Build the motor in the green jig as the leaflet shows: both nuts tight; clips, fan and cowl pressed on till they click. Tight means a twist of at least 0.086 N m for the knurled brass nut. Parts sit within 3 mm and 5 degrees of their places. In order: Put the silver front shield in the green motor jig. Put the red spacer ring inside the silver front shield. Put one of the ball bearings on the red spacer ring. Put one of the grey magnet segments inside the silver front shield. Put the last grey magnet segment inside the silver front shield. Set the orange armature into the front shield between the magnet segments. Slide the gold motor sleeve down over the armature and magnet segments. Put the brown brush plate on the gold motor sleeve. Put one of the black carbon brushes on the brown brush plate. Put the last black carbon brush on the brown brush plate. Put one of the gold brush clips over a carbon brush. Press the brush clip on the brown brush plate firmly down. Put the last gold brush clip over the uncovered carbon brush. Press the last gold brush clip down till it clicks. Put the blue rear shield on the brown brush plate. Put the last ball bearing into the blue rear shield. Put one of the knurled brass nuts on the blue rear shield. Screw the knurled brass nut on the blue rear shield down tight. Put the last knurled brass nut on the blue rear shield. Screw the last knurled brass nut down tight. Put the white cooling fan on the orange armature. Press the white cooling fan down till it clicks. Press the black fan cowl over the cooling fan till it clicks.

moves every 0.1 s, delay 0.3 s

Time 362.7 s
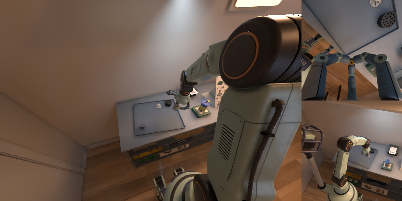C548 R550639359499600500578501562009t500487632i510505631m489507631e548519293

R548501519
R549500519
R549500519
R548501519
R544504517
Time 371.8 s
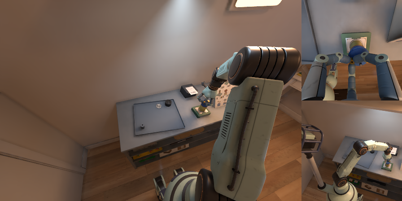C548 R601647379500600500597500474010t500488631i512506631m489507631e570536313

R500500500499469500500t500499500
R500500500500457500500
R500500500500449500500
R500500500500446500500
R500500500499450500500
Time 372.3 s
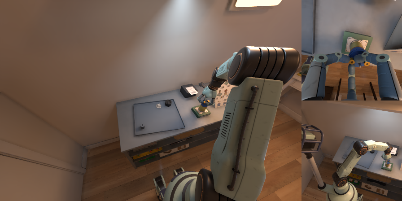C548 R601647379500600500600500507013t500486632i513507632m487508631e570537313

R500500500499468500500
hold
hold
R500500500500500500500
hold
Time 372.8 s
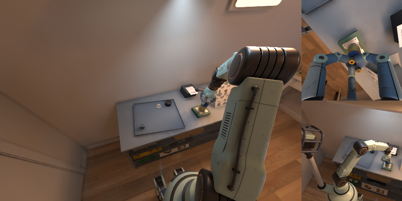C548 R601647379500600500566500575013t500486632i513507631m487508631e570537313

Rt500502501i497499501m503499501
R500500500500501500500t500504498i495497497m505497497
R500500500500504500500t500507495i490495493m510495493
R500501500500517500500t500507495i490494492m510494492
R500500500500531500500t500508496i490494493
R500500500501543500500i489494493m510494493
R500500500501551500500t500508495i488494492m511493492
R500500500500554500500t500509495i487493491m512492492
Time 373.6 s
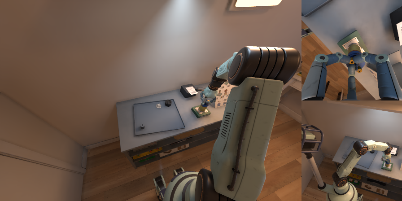C548 R601647379500600500574500567010t500488631i511506631m489507631e570537313

R500501500500551500500i487494491
R500501500500532500500t500508495i488494492m510493492
Rt500507495i489495492m509493493
Rt500506496i490495493m508494494
Ri490496494
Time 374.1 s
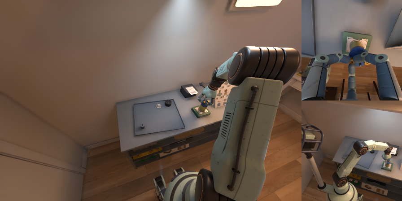C548 R601647379500600500599500484009t500488632i511506631m489507631e570537313

Rt500504497i493497495m506496496
Rt500502499i497499499m502498499
R500501500500496500500t500499500i501500500m499500500
R500501500500483500500t500498500i502501500m498501500
R500501500500468500500
R500500500500456500500
R500500500500448500500
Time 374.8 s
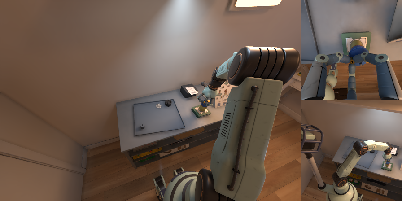C548 R601647379500600500597500476011t500487632i512506632m488507632e570537313

R500500500500446500500
R500500500500450500500
R500500500500468500500
hold
hold
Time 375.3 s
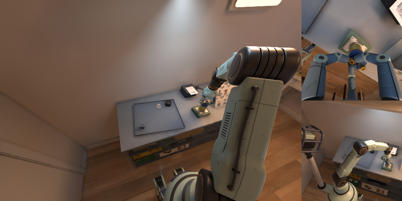C548 R601647379500600500584500554014t500486632i514507632m487508631e570536313

hold
Rt500501500i498500500m502499500
R500500500500504500500t500505497i493497496m507496496
R500500500500517500500t500507497i491496495m508495495
R500500500500531500500t500506496i492496494m508496494
R500500500500544500500t500506496i491496494m508495494
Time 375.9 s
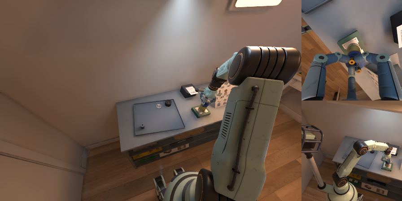C548 R601647379500600500566500575014t500486632i513507632m486508632e570536313

R500500500500552500500t500506496i490495493m509495493
R500499500500553500500t500507496m510494493
R500499500500550500500t500508495i489494492m511494492
R500500500501531500500t500508494i488494491m512493491
R500500500501511500500m511493491
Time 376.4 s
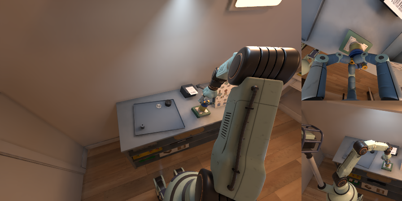C548 R601648379500600500598500522010t500488631i511506631m488507631e570537313

Rt500506496i490495493m509494494
Rt500504497i493497495m506496495
Rt500503498i494498497m505497497
Rt500501499i498499499m502499499
R500500499500496500500t500499500i501500500m499500500
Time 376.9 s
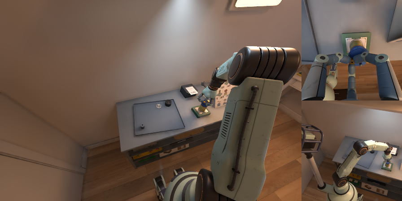C548 R601648379500600500597500474010t500488631i512506631m488507631e570536313

R500500499499483500500t500499500i501501500m499501500
R500500500499469500500
R500500500500456500500
R500500500500448500500
R500500500500446500500
R500500500499450500500
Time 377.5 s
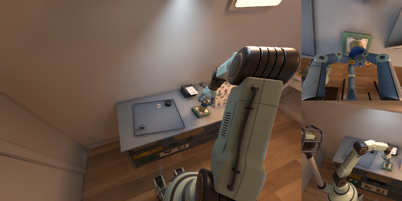C548 R601647379500600500600500498013t500486631i513507631m487508631e570537313

R500500500499469500500
R500500500500488500500t500500499
Rm501500499
hold
Rt500502501i497499501m503498501
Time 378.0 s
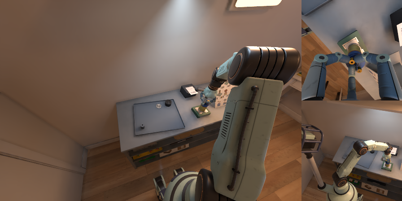C548 R601647379500600500567500574013t500486631i513507631m487508631e570537313

R500500500500501500500t500503499i494497497m505497497
R500500500500505500500t500507496i489494492m511494493
R500501500500517500500t500508495i489493491m511494491
R500500500500531500500t500506496i490495493m509495493
R500500500500544500500
R500500500500552500500t500507496i489494492m510494493
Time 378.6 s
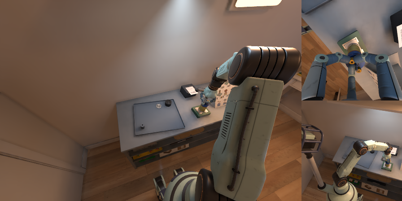C548 R601647379500600500568500574010t500488631i511506631m488507631e570536313

R500500500501554500500t500508495i488494491m511494492
R500500500501550500500
R500500500500531500500
R500500500500511500500t500507495
Rt500505496i491495493m508495494
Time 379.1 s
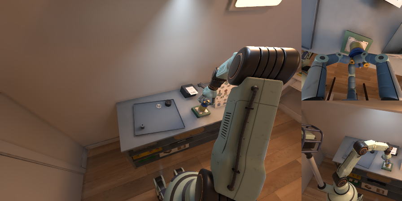C548 R601647379500600500600500502009t500488631i511506631m489507631e570536313

Rt500504497i493497495m506496495
Rt500503498i495498497m505497497
R500500500500499500500t500501499i498499499m502499499
R500500500500495500500t500499500i501501500m499501500
R500500500500483500500
R500500500500469500500t500499500
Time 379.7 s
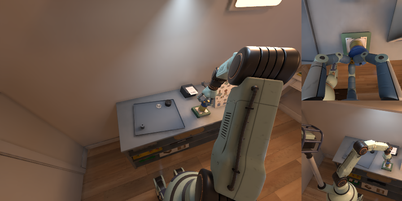C548 R601647379500600500597500474010t500488631i512506631m489507631e570537313

R500500500500456500500
R500500500499449500500
R500501500499447500500
R500501500500450500500
R500500500500468500500
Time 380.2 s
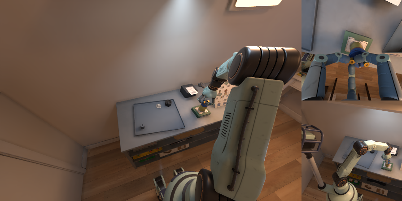C548 R601647379500600500598500518013t500486631i513507631m487508631e570536313

R500500500500489500500
hold
hold
R500500500500501500500t500502501i498499501m499501501
R500500500500504500500t500503499i496498498m504498498
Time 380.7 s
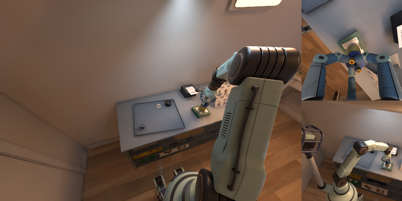C548 R601648379500600500565500576013t500486631i513507631m487507631e570536313

R500500500500517500500t500505497i492495494m508496495
R500500500500532500500i493496494
R500500500500544500500t500505497i492496494m508495495
R500500500500551500500t500506497i490496494m508494495
R500500500500554500500t500507496i489495493m509494494
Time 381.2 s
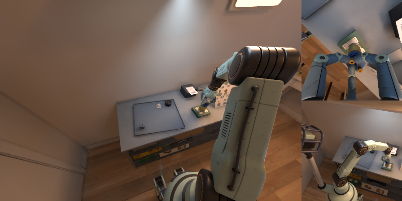C548 R601648379500600500578500562010t500488631i512506631m488507630e570536313

R500500500501550500500t500508495i488495491m510493492
R500500500501531500500t500508494i487494490m511492491
hold
Ri487495491m511493492
Rt500507495i488495491m510493492
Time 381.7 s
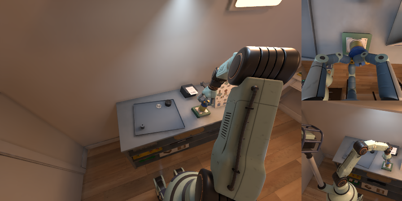C548 R601647379500600500598500478009t500488631i512506631m489507631e570537313

Rt500506496i491496494m508494494
R500500500500499500500t500502499i497499498m503498498
R500500500500496500500t500499500i501500500m499500500
R500500500500483500500t500498500i501501500m499501500
R500500500500469500500t500499500
R500500500499456500500
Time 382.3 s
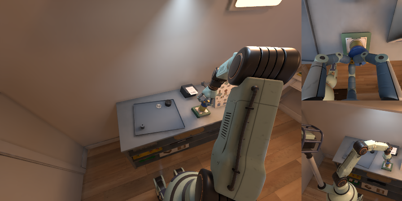C548 R601647379500600500597500476010t500488631i512506631m488507631e570536313

R500500500499449500500
R500500500500446500500
R500500500500450500500i500499500
R500500500500469500500
R500501500500489500500t500501499
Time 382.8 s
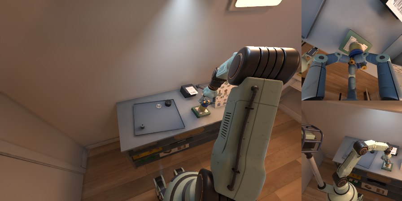C548 R601647379500600500589500546013t500486631i513507631m487508631e570537313

hold
hold
R500500500499501500500t500498501i501502501m502499501
R500500500500505500500t500501500i497499499m502499500
R500500501500517500500t500507496i489495493m509495494
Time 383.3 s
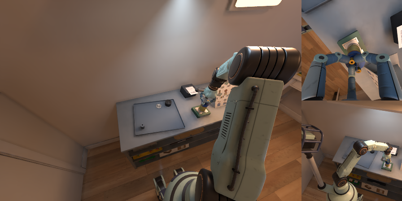C548 R601648379500600500565499576013t500486631i513506631m487507631e570536313

R500500500500531500500t500510494i486493490m512493491
R500500500500544500500t500507496i490495493m509495493
R500500500501552500500t500507496i490495493m510494493
R500500500501554500500t500508495i489494492m511493492
R500500500500550500500i487493491m512493491
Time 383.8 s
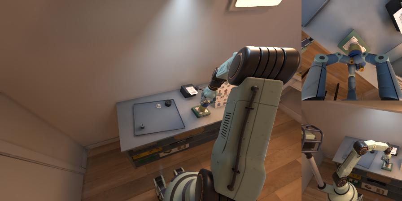C548 R601647379500600500587500550010t500488631i511506631m489507631e570537313

R500500500500532500500t500509494i486493490m512492490
Ri487493490
R500500500500502500500t500507495i489495492m510494492
Rt500505497i492496495m507495495
Ri492496494
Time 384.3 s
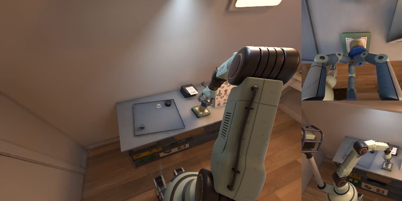C548 R601647379500600500597499475009t500488631i511506631m489507631e570537313

Rt500504498i493497496m506496496
R500500500500499500500t500501499i497499499m502499499
R500501500500495500500t500499500i501501500m499501500
R500501500500483500500
R500501500500469500500t500499500
R500500500500457500500
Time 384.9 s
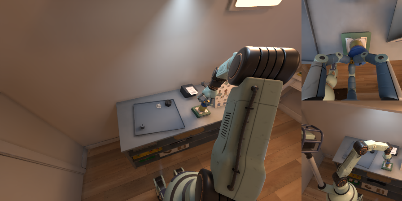C548 R601647379500600500597499475010t500487631i511506632m488507631e570537313

R500500500500449500500
R500500500499446500500
R500500500499450500500i500499500
R500500500500469500500
Rt500501499
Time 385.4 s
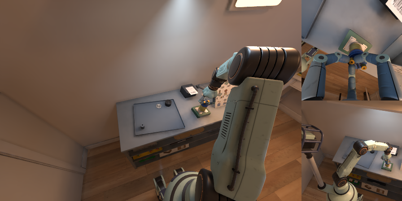C548 R601648379500600500589500546013t500486631i512507631m487508631e570536313

hold
hold
Rt500501500i498499499m502499499
R500500500500504500500t500506497i490495493m509495494
R500500500500517500500t500511494i485492488m515492489
R500500500500531500500t500511493i485492488m514492489
